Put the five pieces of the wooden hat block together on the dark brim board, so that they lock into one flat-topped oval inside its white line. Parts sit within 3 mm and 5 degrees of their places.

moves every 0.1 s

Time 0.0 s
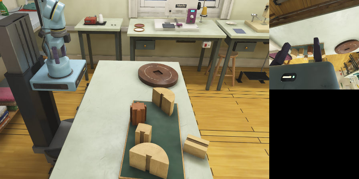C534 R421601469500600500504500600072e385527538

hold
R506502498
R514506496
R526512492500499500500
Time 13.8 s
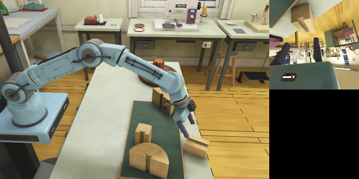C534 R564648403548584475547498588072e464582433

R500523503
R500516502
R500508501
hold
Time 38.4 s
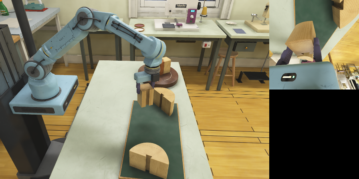C534 R523631446500600500590500543057e453563480

R504494568500470501500
R504494568500470500500
R503494569500469500500
R504494568501469500500
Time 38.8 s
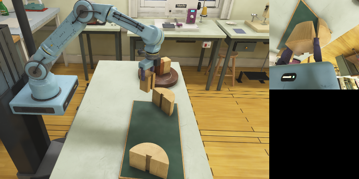C534 R525629476500600500561500579057e449557493

R504493569501470500500
R504493567500470500500
R504494568500469500500
R504494568500470500500
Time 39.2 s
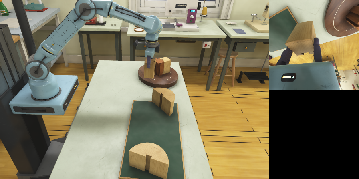C534 R526626506500600500519500598057e447556503

R504494567500471500500
R504494568500470500500
R504494567500470500500
R503495561500473500500
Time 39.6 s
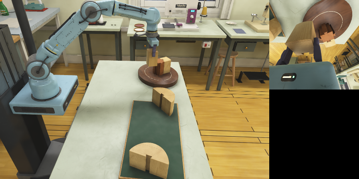C534 R528623535500600500474500597057e449561514

R503497553501477500500
R502504534501484500500
R501511517500492500500
R500508505
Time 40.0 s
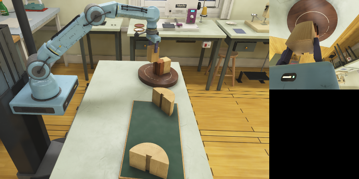C534 R529626548500600500455500590057e452567520

R500503502
R500499500500500500500
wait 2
R500500499
R499502499
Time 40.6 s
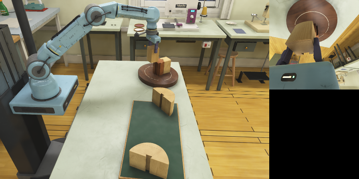C534 R529626548500600500455500589057e452567521

R498504499
R498504499501500499500
R499504500
R499505499
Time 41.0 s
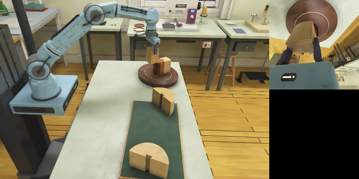C534 R528628547501600501455499590057e451566520

R500506500
R500505500
R500505500
R500505500
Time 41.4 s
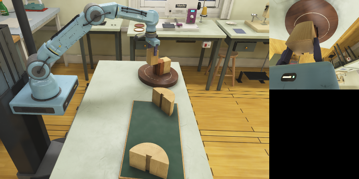C534 R528630548501600501455499589057e452567520

R500505500
hold
hold
hold
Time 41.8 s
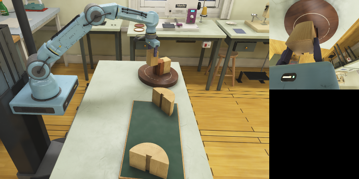C534 R528632548501600501455499589057e452567520

R500509500
R500518500
R500526500
R500528500
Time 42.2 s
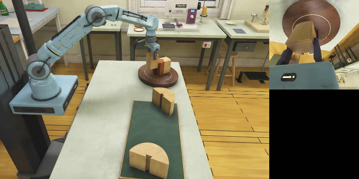C534 R528639548501600501455499589057e453569520

R500528500
R500526500
R500520500
R500514500
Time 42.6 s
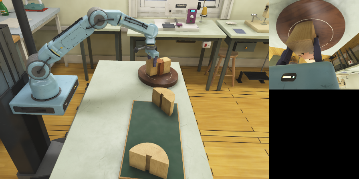C534 R528650548501600501455499589057e455572521

R500507500
hold
hold
R500501500500499500515
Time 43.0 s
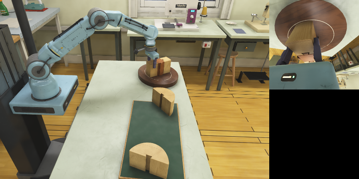C534 R528652548501600501455500590057e456573521

hold
hold
hold
hold
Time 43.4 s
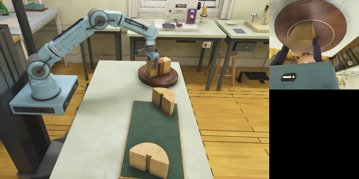C534 R528652548501600501455500589072e456573521

hold
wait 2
R499488501
R499477500500499500500
R500472487501492501500
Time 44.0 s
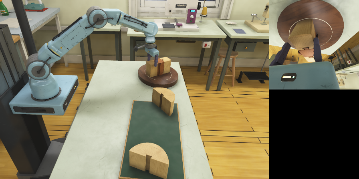C534 R528645547501600501453500588072e454571521

R503475470503483502500
R504485454505475502500
R504495445506469502500
R505500441506467501500
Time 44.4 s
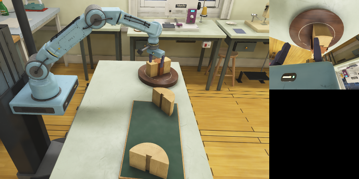C534 R530640527496600507422493562072e455566506

R505500440506466500500
R504500441507467500500
R505500441507467500500
R505500441508467499500
